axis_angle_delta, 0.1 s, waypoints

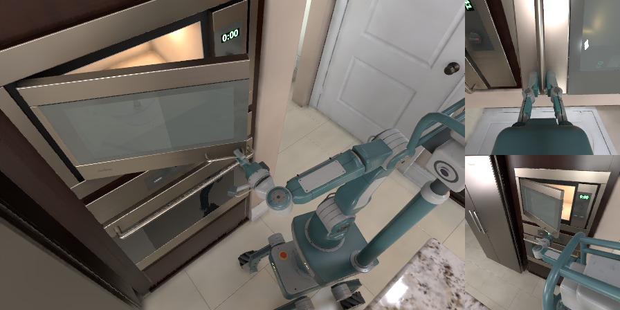R 358 -167 1308, 29 -96 -1, 1 -1 100, 9. Base. Camera 535 357 2029, -18 -58 -79, -95 30 -1

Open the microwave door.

position: 1.8 5.0 0.3; rotation: -0.04 0.03 1.00 3.2; gripper: 0.0
base: 0.0 0.0 0.0
